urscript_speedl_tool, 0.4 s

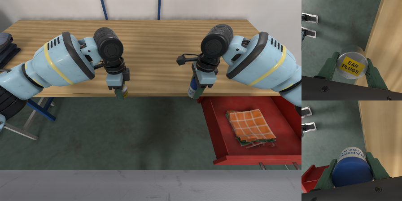R 183 400 335, -1 100 0, -2 0 100, 58. L -122 408 333, 0 100 -1, 0 1 100, 52. Base. Head 0 55. Camera 1276, 0 82 57, 100 0 0

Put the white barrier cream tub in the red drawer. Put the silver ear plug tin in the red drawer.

speedl(in_tool([0.000, 0.000, 0.000, 0.00, 0.00, 0.00]), a=5) # right
rq_move(128) # right
speedl(in_tool([0.000, 0.000, 0.000, 0.00, 0.00, 0.00]), a=5) # left
rq_move(145) # left
set_base([-0.035, -0.180, -0.002])
set_head([0.00, 0.00])
